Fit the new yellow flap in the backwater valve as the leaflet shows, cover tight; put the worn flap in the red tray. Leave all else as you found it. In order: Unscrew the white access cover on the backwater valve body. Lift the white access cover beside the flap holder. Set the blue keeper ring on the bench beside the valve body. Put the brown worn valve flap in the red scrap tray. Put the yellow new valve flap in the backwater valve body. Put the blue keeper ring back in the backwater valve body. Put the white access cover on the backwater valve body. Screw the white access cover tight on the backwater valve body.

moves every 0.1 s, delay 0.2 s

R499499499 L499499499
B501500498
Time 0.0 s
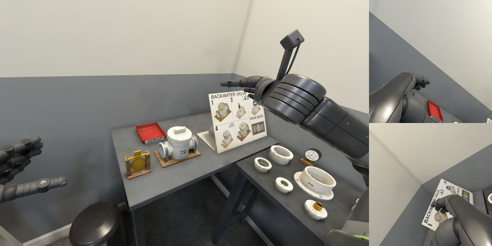C530 R544528368445522581583501556096t515488623i521606624m504606625r487607622l472604602e616554298 L439557301559510580578519440096t515512623i521394624m504394625r487393622l472396602e413627216 E465522

B503499490
B507499477
L500500500 B511498462
B514497449
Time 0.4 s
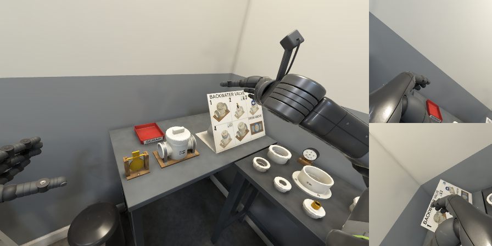C530 R544528368445521581583501556096t515488623i521606624m504606625r487607622l472604602e616554299 L439557301559510580578519440096t515512623i521394624m504394625r487393622l472396602e413627215 E465522

B517496439
B520496432
B521495426
B522494422
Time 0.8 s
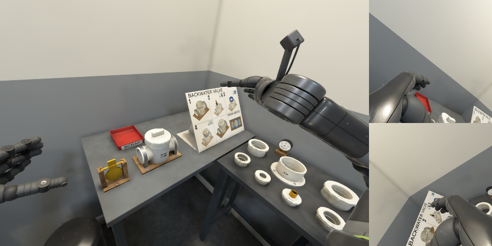C530 R544529368445522581583502556096t515488623i521606624m504606625r487607622l472604602e615553300 L440557302559511580578519440096t515512623i521394624m504394625r487393622l472396602e413627213 E465522

B522494423
B521495426
B520496430
B518496438
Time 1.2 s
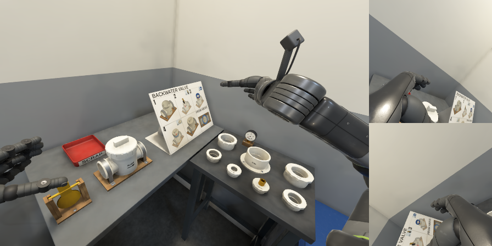C530 R544529368445522581583502556096t515488623i521606624m504606625r487607622l472604602e614553300 L440557301559511580578519440096t515512623i521394624m504394625r487393622l472396602e413627212 E465522

B515497449
B511498461
B507499474
B503499488
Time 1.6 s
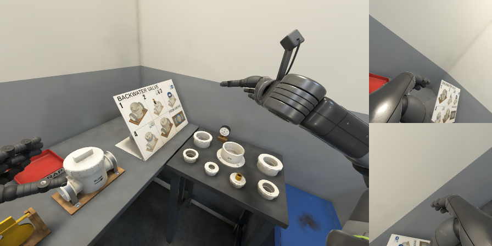C530 R544529368445522581583502556096t515488623i521606624m504606625r487607622l472604602e615553299 L440557301559511580578519440096t515512623i521394624m504394625r487393622l472396602e413627213 E465522

hold
R500498498
hold
hold
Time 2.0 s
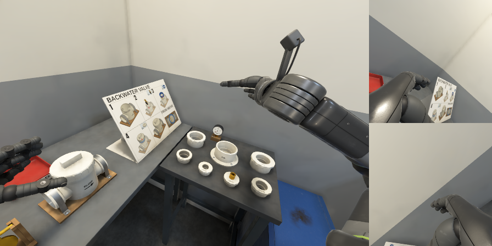C530 R544528368445522581583501556096t515488623i521606624m504606625r487607622l472604602e616554298 L440557301559511580578519440096t515512623i521394624m504394625r487393622l472396602e413627216 E465522

hold
E506501
E527506
E559512
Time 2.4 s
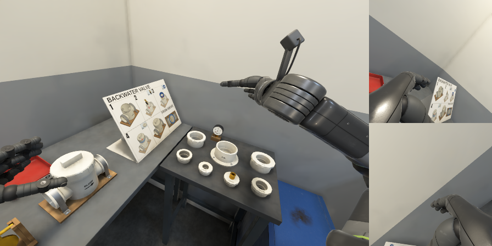C530 R544528368445522581583502556096t515488623i521606624m504606625r487607622l472604602e616553298 L440557301559511580578519440096t515512623i521394624m504394625r487393622l472396602e413627216 E465522

E594520
E621525
E636529
E636529
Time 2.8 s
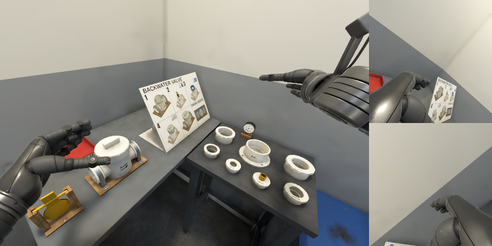C534 R577527352467522592594501534096t515488623i521606624m504606625r487607622l472604602e630552267 L459556314577511563561519423096t515512623i521394624m504394625r487393622l472396602e412626237 E479525

E619525
E589519
hold
hold
